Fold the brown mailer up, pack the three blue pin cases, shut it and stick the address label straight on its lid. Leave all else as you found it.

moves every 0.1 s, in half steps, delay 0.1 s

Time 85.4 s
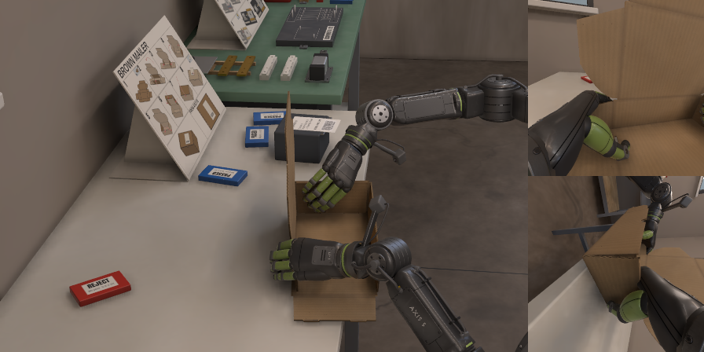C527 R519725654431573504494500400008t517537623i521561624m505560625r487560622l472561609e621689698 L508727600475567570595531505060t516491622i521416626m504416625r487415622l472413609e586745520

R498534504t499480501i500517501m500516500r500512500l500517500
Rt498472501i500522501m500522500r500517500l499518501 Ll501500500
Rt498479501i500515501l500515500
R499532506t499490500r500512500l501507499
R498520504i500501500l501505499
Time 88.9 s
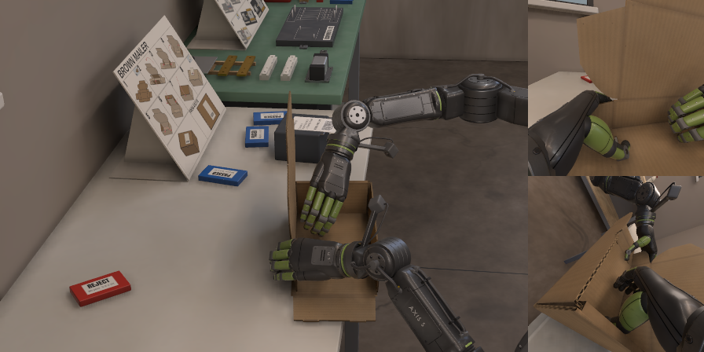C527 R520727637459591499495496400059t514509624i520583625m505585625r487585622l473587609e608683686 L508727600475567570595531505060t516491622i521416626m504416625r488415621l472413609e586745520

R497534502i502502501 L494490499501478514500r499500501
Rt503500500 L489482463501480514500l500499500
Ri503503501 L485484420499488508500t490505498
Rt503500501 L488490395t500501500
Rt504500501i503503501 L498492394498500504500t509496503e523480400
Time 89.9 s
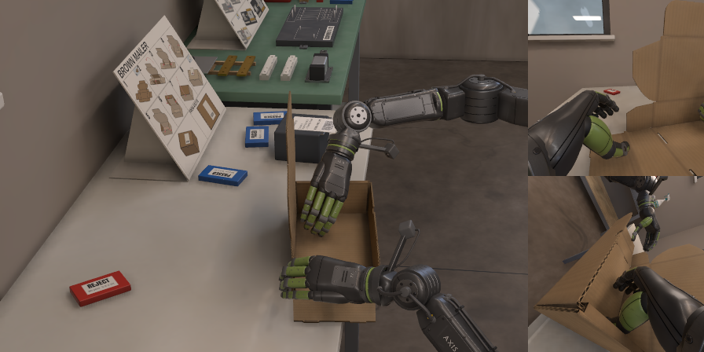C527 R520727637458591498495496400060t514509624i520582626m505585625r487585622l473587609e608684686 L512720572460565564587549505060t514492624i521416626m504416625r487415622l472413609e597740495

L548490496482524522500
Ri504506500 L548490496480524523500
L548490496479524522500
Ri503506501 L548490496481524520500
Rt504501501 L548490496481524520500
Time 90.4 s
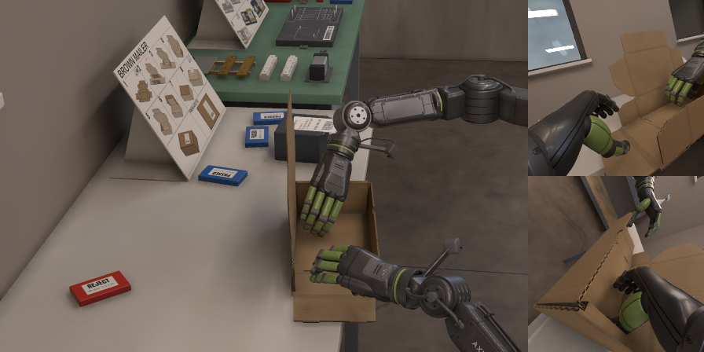C527 R520727637458591498495496400060t515509624i521583625m505585625r487585622l473587609e608684686 L526717570459568560572565476059t514491625i521416626m504416625r487415622l472413609e604728477

Ri503507500 L548490496479524522500
L547490498479524522500
L547496511481524520500
Ri503508500 L544502527484520518500
L527512547490512510500e476510511
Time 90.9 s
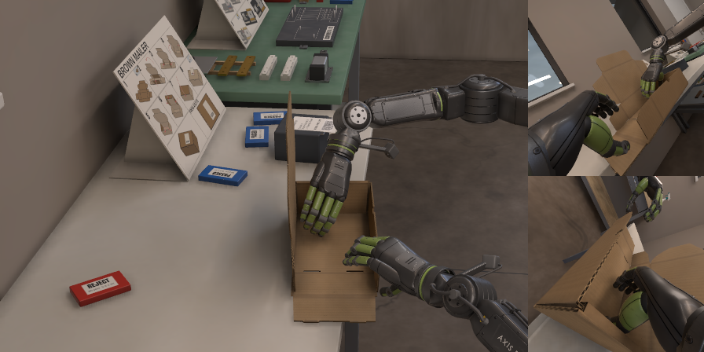C527 R520727637458591499494496400059t515510625i521583625m505585625r487585622l473587609e608683686 L540714569457570557549571449059t514491625i521416626m504416625r487415622l472413609e609710464

L512522564e460552537
L507522563e463568550
L503512539e482544532
Rt504500500 L500504516e494514512
Ri503508501
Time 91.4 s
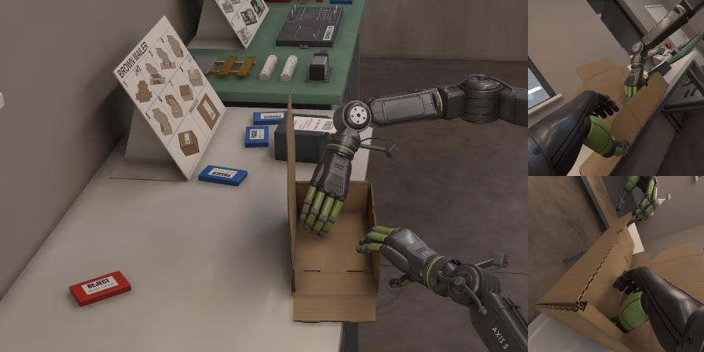C527 R520727638458591499494496400059t515510625i521584625m505585625r487585622l473587609e608683686 L546718582457571556543571444059t515491625i521416626m504416625r487415622l472413609e602720472

Rt505499500
hold
Ri503509500
L496502501
hold
hold
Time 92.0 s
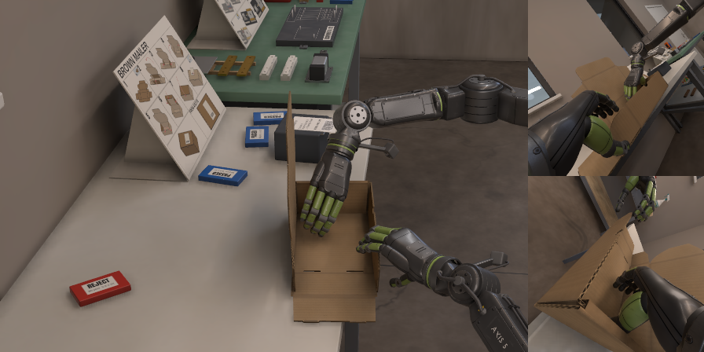C527 R520727638458591498495495400059t515510624i521584626m505585625r487585622l473587609e608684686 L546718582457571556543571444059t515491625i521416626m504416625r487415622l472413609e602720472

L488510517t500498500i500501500m500502500r500502500l500502500
Rt505498500 L478518530t500496500i500504500m500505500r500505500l500505500
L456514525496504498500
Ri503510499 L439504513492508493500t501497500i500501500m500501500l500503500
L432498518491512492500t501486498i500506499m500503499
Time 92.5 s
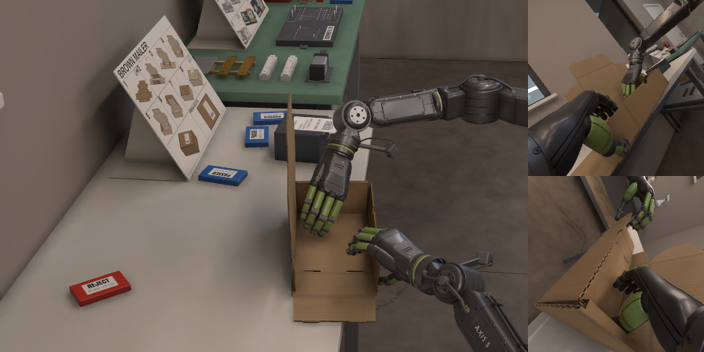C527 R519727638458591498495495400059t515510624i521584626m505585625r487585622l473587609e608684686 L540721587459572556542569441052t515487625i521420626m504420625r487420622l472418609e597723477

L436498532489514493500t500488499r500505500l500505500
L446498548488514491500t499501500i500499500m500500501r501500500l500500499
Rt505498501 L460498559488514491500m500498501r500499500l500498500
L479500557488520494500t499508500i500497500l500497500
L492502552489528496500t499504500
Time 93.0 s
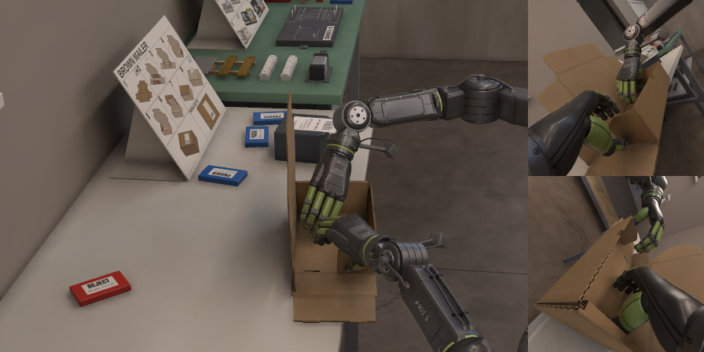C527 R519727638458591499495496400059t515510624i521584625m505585625r487585622l473587609e608683686 L527721598472581552538559429050t515486624i521421626m504421625r488421622l472418609e577714485

L502502544492532496500
L509500541492534496500
Ri502510501 L515500539492534496500t500499500
L523502538490532497500t501498500
Rt505497501 L530502535492530499500t501497500
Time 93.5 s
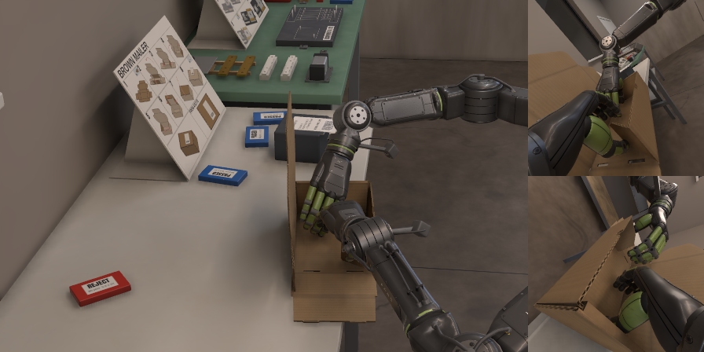C527 R519727638458591499495496400059t515510625i521584625m505585625r487585622l473587609e608683686 L531722609490586550516550415054t514489624i521421625m504420625r487420622l472418609e566709496

Rt505497500 L534502530493524498500
L522502518496514498500t501496500
Rt502502500i501503500m500499500 L502500506500502500500t502496500
Rt501510499i500496499m500497499 L479500486504488499500
Rt501517498i500492499m500495499 L462500471507476499500t502497500
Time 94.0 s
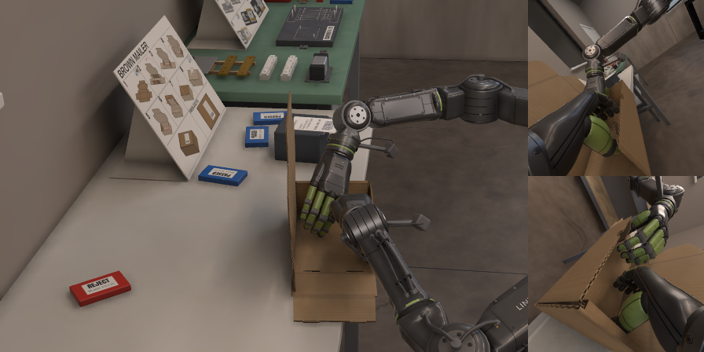C527 R520727638458591498495496400060t514510624i520586626m505584625r487585622l473587609e608683686 L536722614497588547505547412050t515486624i521421625m504420625r487420622l472418609e563710503

Rt502515499 L461500464508468501500t501498500
Rt503508500i501493500m499500500 L470500462510466503500
Rt503498501i501496501 L479500463510466503500
Rt503496501i501497501m500502501 L485500458510464503500t500502500
Rt503495501i502499501m500502501 L496500450511466504500
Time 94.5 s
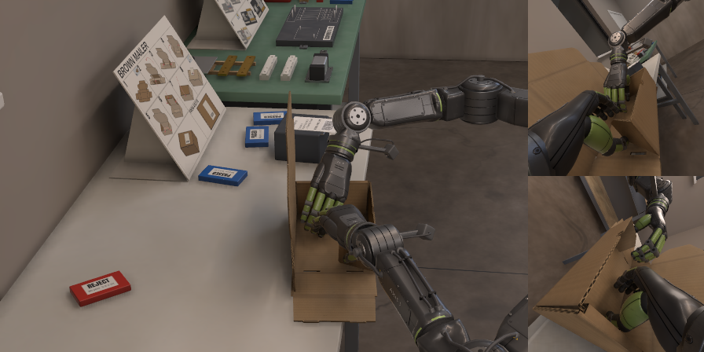C527 R520727637458591497495495400047t512520623i519583625m504581625r487585622l473587609e608684686 L528722605483584551527554420048t515484624i521421625m504420625r487420622l472418609e569710492

Rt503494501 L502498438512472506500
Rt503493501m500501500 L494498421507482502500
Ri502501501 L483498411500490497500
Rt503492501 L474500429496488488500
L468504454491480476500
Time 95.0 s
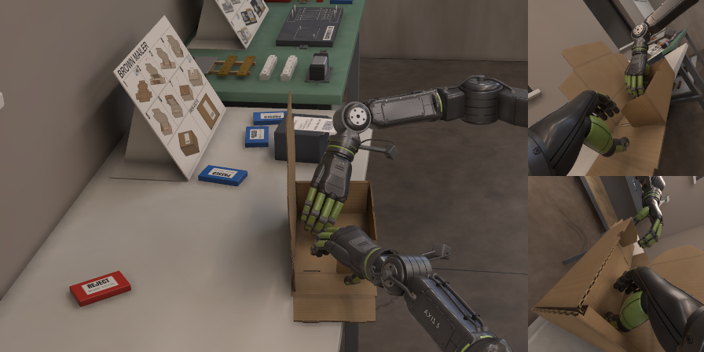C527 R520727636458591497496495400049t512518624i519582625m504583625r487585622l473587609e608684686 L525721583470580551543560432050t515485624i521421625m504420625r487420622l472418609e582704476

L466506470492476471500
Rm500501500 L467508475492476471500e488492507
L469508476490476472500
L467508478490476472500
L467508478490476472500
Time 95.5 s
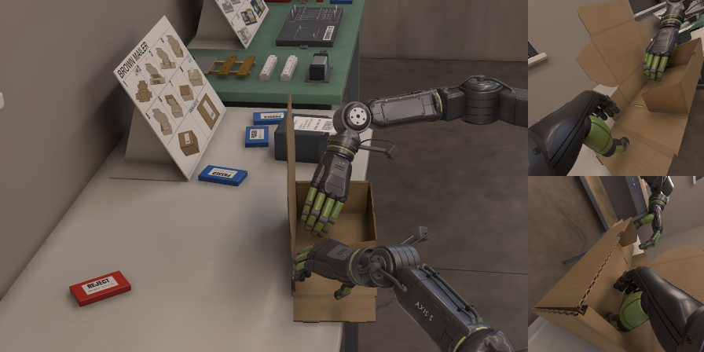C527 R520727636458591497496495400050t512518624i519582625m504584625r487585622l473587609e608684686 L517723574482590540570540441050t515485624i521421625m504420625r487420622l472418609e581700475

L469508476490476472500
L469508476492476473500
Rt503492501 L467508478493476472500
L460510488492478473500
L451510503491480476500
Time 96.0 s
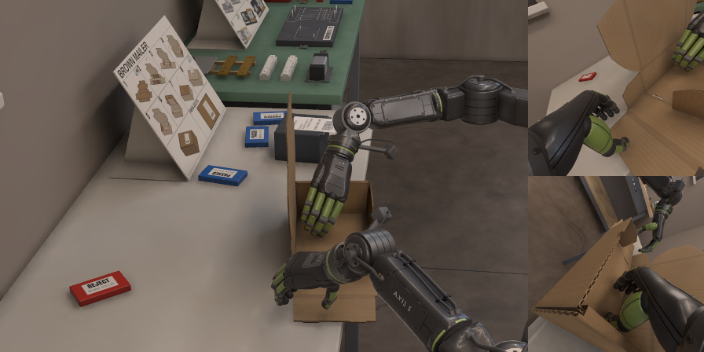C527 R520727636458591497496495400050t512518624i519582625m504584625r487585622l473587609e608684686 L509725566499595531589515458050t515485624i521421625m504420625r487420622l472418609e575701480

L443508537495488484500
L438506564
L458504551
L485500520
L497498502500498503500
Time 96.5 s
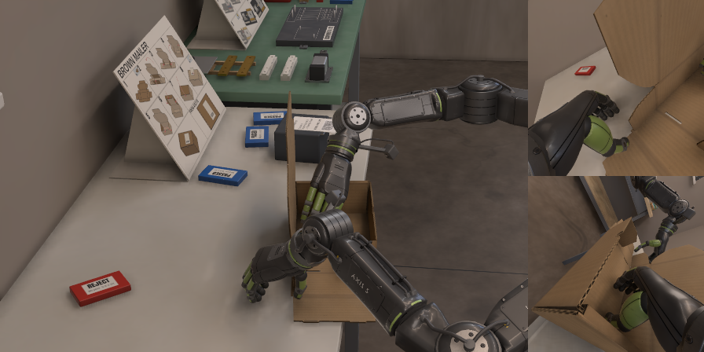C527 R520727637458591497496495400051t512517624i520582625m504584625r487585622l473587609e608684686 L498727576506596527593504464050t515486624i521421625m504420625r487420622l472418609e564704497

hold
hold
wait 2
L500502503
hold
hold
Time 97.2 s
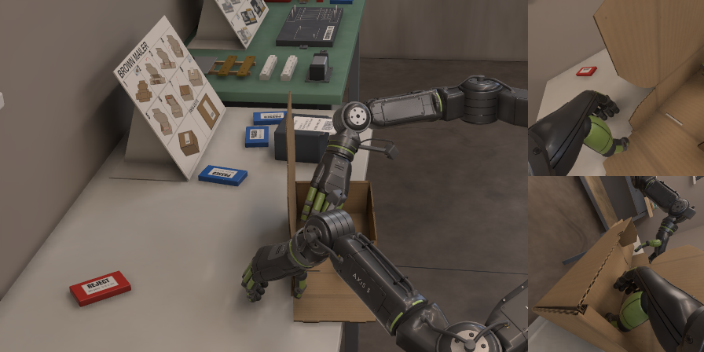C527 R520727637458591497496495400051t512517624i520582625m504584625r487585622l473587609e608684686 L498727576505596528593505465050t515486624i521421625m504420625r487420622l472418609e564704497

hold
L518500526t500488500i500512500m500512500r500512500l500512500
L540500545t500495500i500502500m500502500r500506500l500506500
L557500534499504498500t501484497i500508499m500504499r500505500l500505500
L561500510499510498500t500497500i500505500m500506500r500504500l500504500
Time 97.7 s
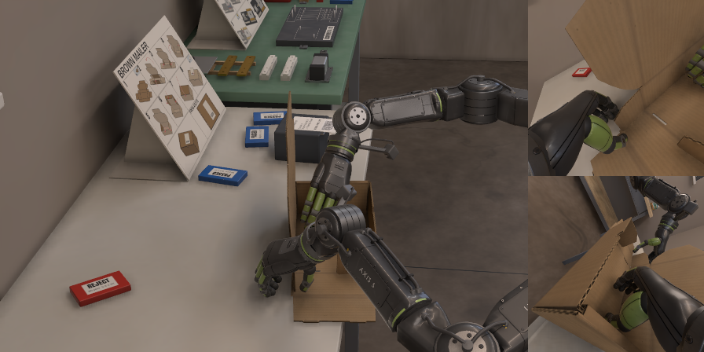C527 R520727637458591497496495400051t512517624i520582625m504584625r487585622l473587609e608684686 L502727580505596528593505465036t515479624i521428625m504427626r487428622l472426609e563705498

L560500508501514502500t499499500i500504500m500505500
L552500517501518504500t499501501i500498500m500505500
L540500525496524508500t500491498i500506499m500501499r500503500l500503500
L527500525493526513500t502478494i499514497m500505498r500501500l500501500
L521500524491526517500t503471489i499519495m500507497e497494500
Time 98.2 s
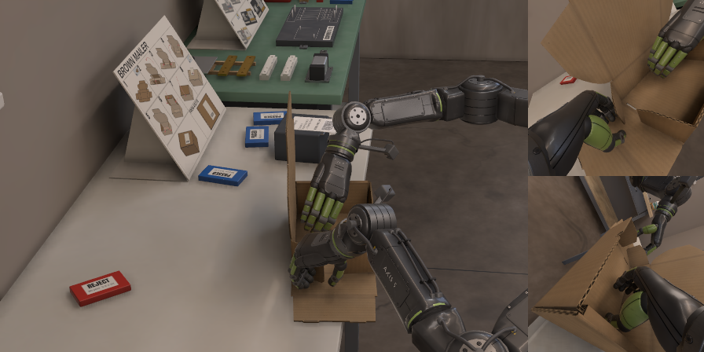C527 R520727637458591497496495400051t512517624i520582625m504584625r487585622l473587609e608684686 L517726584505596526587509452027t515472624i521429625m504432625r487432622l472430609e566706493

L519500524489526519500t502482493i500513496m500507498r500499500
L517500522487528516500t498520506i501490503m500497502
L517500525483528511500i501488504
L515500529483528508500i501487503
L512500534485530507500i500493501
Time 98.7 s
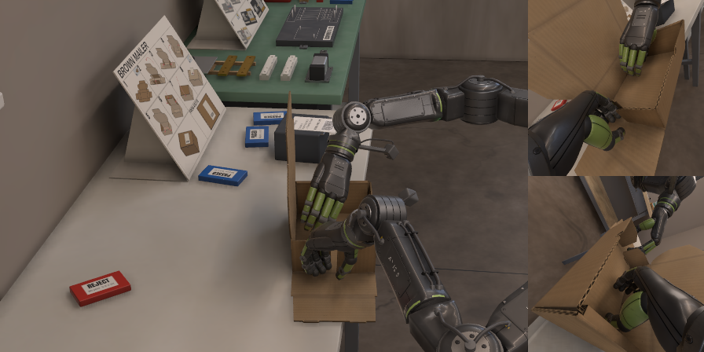C527 R520727637458591497496495400051t512517624i520582625m504584625r487585622l473587609e608684686 L523726590495599513568513428022t515470624i521432626m504434625r487432622l472431609e564705496

L504500538490530503500
L496500544494530499500i500502500m500499500
L488500550496526498500i500505499
L484500551499518498500
L489500534500510500500
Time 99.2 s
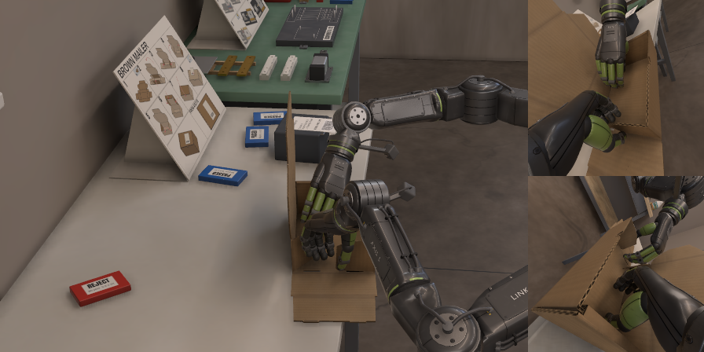C527 R520727637458591497496495400051t512517624i520582625m504584625r487585622l473587609e608684686 L524726601496600507547508412027t515474624i521431626m504433625r487432622l472431609e559704506

L496500508500502500500
L505500478500494500500
L509502457500486500500r500499499
L507502454501478502500
L502502460503472500500
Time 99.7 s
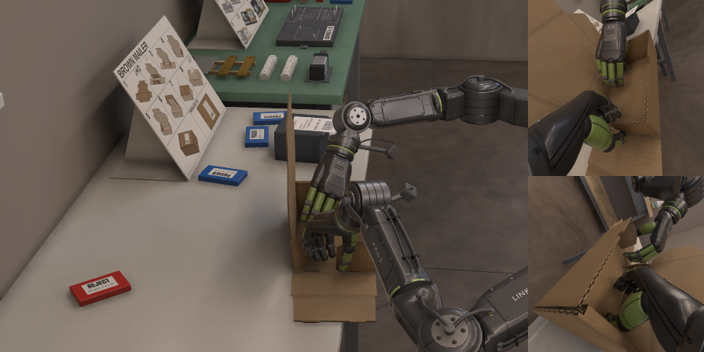C527 R520727637458591497496495400051t512517624i520582625m504584625r487585622l473587609e608684686 L525726597495600508551509414027t515474624i521432625m504432625r487432621l472431609e559704505

L497502467506472498500
L490502472509474495500r500500501
L485502478512476493500
L484500480514478492500r500501500
L491496466509486495500
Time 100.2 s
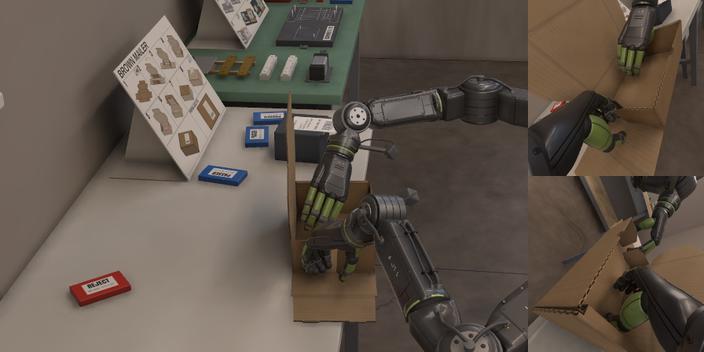C527 R520727637458591497496495400051t512517624i520582625m504584625r487585622l473587609e608684686 L523726589495599514569513429027t515474624i521432625m504432625r487431622l472431609e564705496

L501492453
L508490445
L508490448
L504494469
hold
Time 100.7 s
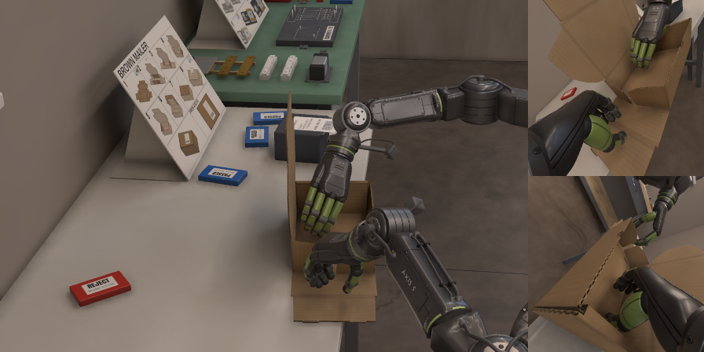C527 R520727637458591497496495400051t512517624i520582625m504584625r487585622l473587609e608684686 L524723576496598518574515434027t515474624i521432625m504432625r487432621l472431609e571701484

hold
hold
hold
L497500502e499512506
Le501532514
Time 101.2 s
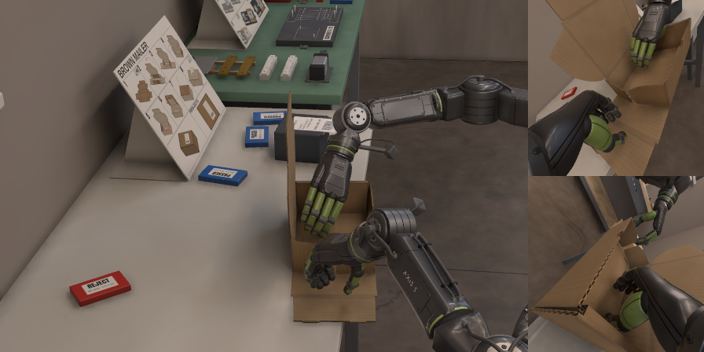C527 R520727637458591497496495400051t512517624i520582625m504584625r487585622l473587609e608684686 L524723575496598518573515434027t515474624i521432625m504432625r487432621l472431609e572701483

Le503546520
Le503550526
Le502554529
Le503554536
Le504554540
